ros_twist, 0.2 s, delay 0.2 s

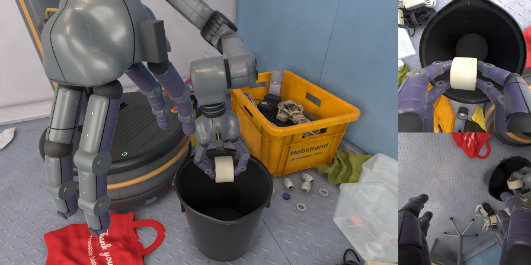R 533 -429 567, 0 0 -100, 0 100 0, 151, tips 22 -87 176, 22 87 176, -22 87 176, -22 -87 176. L 527 -131 302, 12 7 -99, -88 -45 -14, 42, tips 22 31 175, 22 -30 175, -22 -30 175, -22 31 175. Camera 708 -592 751, -40 73 -56, 89 45 -5

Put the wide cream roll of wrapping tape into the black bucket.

right_twist: {linear: {x: 0.000, y: 0.000, z: 0.000}, angular: {x: 0.00, y: 0.00, z: 0.00}}
right_gripper: {position: 0.151}
right_thumb: {thumb_x: 0.000, thumb_y: 0.000, thumb_z: 0.000}
right_index: {index_x: 0.000, index_y: 0.000, index_z: 0.000}
right_middle: {middle_x: 0.000, middle_y: 0.000, middle_z: 0.000}
right_ring: {ring_x: 0.000, ring_y: 0.000, ring_z: 0.000}
left_twist: {linear: {x: 0.005, y: 0.005, z: -0.265}, angular: {x: 0.00, y: 0.00, z: 0.00}}
left_gripper: {position: 0.027}
left_thumb: {thumb_x: 0.000, thumb_y: 0.000, thumb_z: 0.000}
left_index: {index_x: 0.000, index_y: 0.000, index_z: 0.000}
left_middle: {middle_x: 0.000, middle_y: 0.000, middle_z: 0.000}
left_ring: {ring_x: 0.000, ring_y: 0.000, ring_z: 0.000}
